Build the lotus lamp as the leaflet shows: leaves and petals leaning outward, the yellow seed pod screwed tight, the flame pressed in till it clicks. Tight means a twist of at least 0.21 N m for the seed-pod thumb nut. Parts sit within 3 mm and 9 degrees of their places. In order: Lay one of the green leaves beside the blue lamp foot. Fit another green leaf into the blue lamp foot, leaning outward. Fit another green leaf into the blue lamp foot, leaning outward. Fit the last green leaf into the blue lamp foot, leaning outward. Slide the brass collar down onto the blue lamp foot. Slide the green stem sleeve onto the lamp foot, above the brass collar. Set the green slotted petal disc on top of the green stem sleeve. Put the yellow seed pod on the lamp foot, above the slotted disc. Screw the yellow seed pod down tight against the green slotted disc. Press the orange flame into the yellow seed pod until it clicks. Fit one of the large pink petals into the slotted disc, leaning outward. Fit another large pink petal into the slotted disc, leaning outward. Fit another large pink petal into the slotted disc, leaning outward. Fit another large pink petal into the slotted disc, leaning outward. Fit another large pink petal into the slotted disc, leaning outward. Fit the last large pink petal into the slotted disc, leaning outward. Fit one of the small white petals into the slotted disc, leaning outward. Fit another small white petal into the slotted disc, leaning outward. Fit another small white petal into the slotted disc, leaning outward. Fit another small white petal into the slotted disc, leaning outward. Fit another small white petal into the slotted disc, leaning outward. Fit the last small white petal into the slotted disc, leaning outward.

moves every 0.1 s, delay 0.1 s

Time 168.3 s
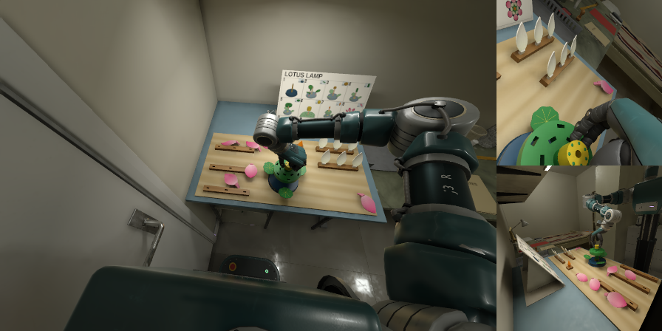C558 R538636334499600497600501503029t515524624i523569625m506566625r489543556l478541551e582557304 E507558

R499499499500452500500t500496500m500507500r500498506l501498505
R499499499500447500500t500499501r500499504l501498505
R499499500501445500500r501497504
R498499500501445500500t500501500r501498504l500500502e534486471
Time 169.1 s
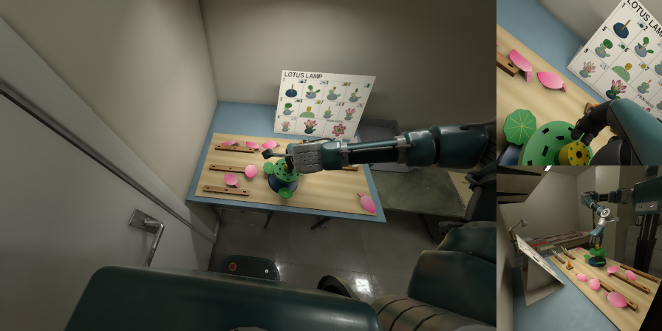C558 R538636335503600498505502600038t515521624i523573625m506574625r491539564l478539557e605548285 E507558

R498499500499448501500r500501501
R498499501500457501500r500501501
R499498502501472501500
R500498501500483501500e489480507
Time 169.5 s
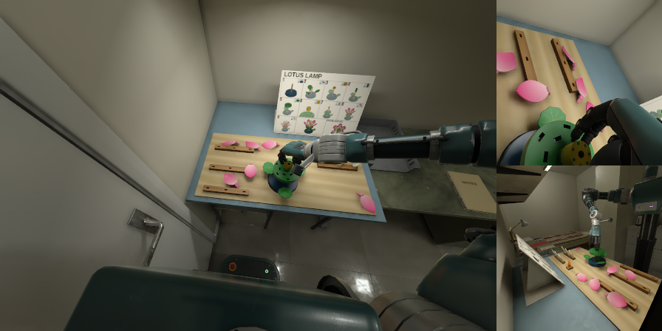C558 R537636335503600500436502577038t515520624i523573625m506574625r490540566l478539559e607537281 E507558

R500499499499487500500e497493502
R500500499500488500500e499500501
R499500500500487500500
R497500499500487500500
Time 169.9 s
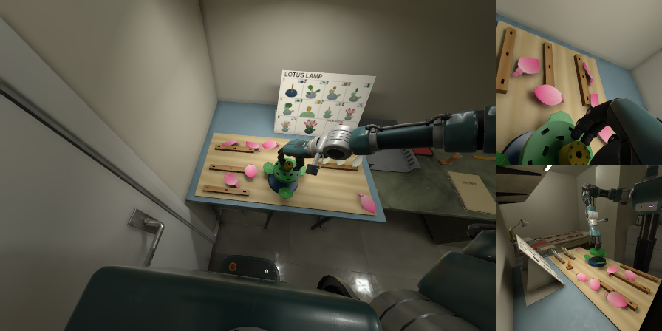C558 R538635335502600501421501561038t515520624i523573625m506574625r490540566l478539559e604533282 E507558

R497499499500486500500
R499500498500484500500e518537486
R500500498500476500500e513544490
R500500499500467500500
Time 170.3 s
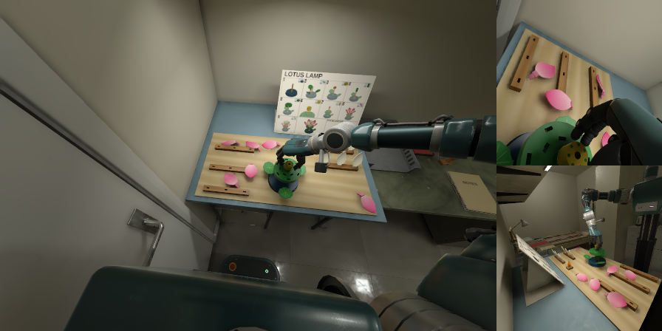C558 R538635335502600501410501543038t515520624i523573625m506574625r490540566l478539559e609542279 E507558

R499499499500461500500
R498499499500454500500e486530518
R498500499500448500500
R499500499499445500500e471512532
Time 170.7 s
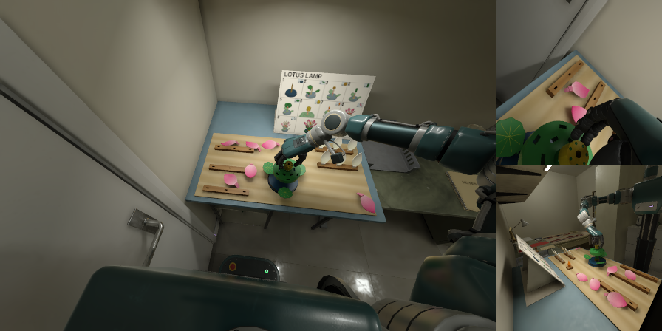C558 R538635335501600502401501488038t515520624i523573625m506574625r490540566l478539559e607556282 E507558

R499499499500445499500
R499499500500445499500e464500533
R499500499500445499500
R499500500500445498500e462491528
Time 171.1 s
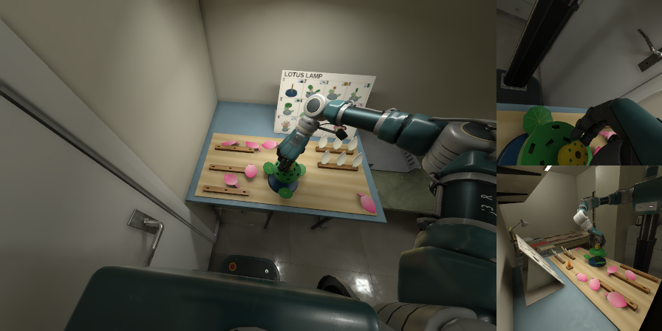C558 R538635335498600502440500420038t515520624i523573625m506574625r490540566l478539559e595560295 E507558

R500500500500445498500
R500499500500444498500e468490520
R500500499500444498500
R500499500501445498500e480489511
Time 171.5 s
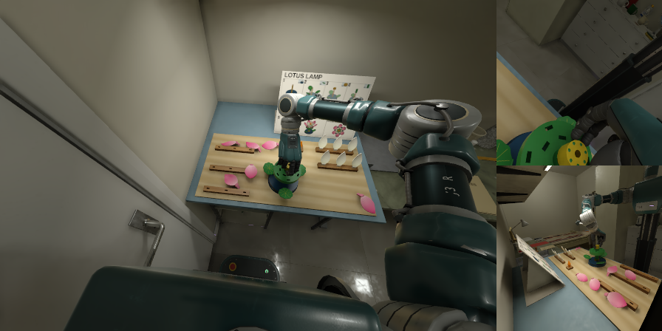C558 R538636335497600499517500401038t515520624i523573625m506574625r490540566l478539559e581558304 E507558

R500499500501452498500
R499499501501472499500
R499499500501490499500
hold
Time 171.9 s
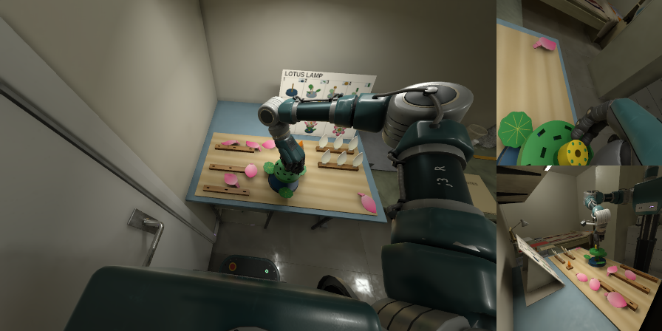C558 R538635335498600499573500431038t515520624i523573625m506574625r490540566l478539559e576553307 E507558

hold
R500499500500503500500t500503500i500498501m500496500
R500499500500505500500t500505500i500496501m500495500
R500500500500506500500i500496500m501495500
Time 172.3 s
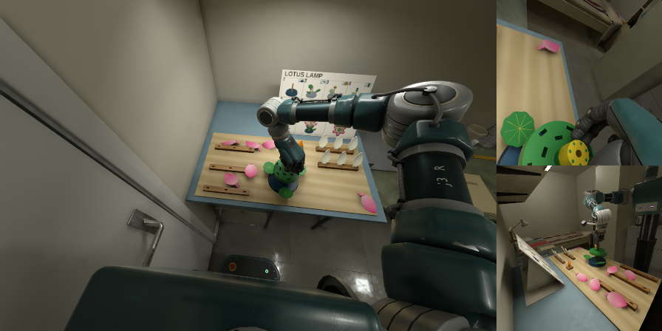C558 R538635335499600499573500432037t515521624i523573625m506573625r490540566l478539559e576553307 E507558

R500500499500508500500t500504500i500494500m501495500
R499499499500512500500t500504500i500494500m500495500e500500500
R499499499501517500500i500495500m500499500
R499500499501526500500t500501500i500498499m500498499
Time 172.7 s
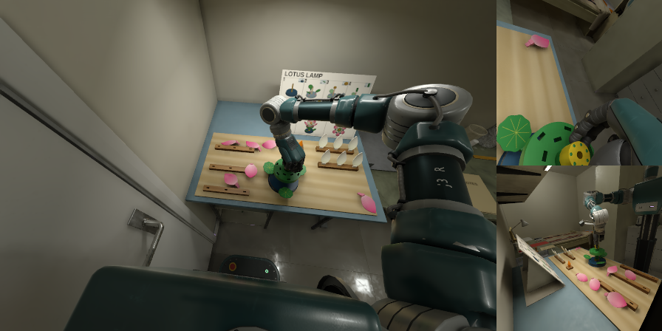C558 R538635335498600499564500423026t515526624i524566626m507568626r490540566l478539559e576554307 E507558

R499500499500535500500t501505499i499496499m500494498r500500499l501500499
R499500499500544500500t501510497i499494498m499492497r500500497l501500497e514507492
R499500499500551500500t501509498i499495499
R499499499501554500500t501510497i499494498r500500497l501500497
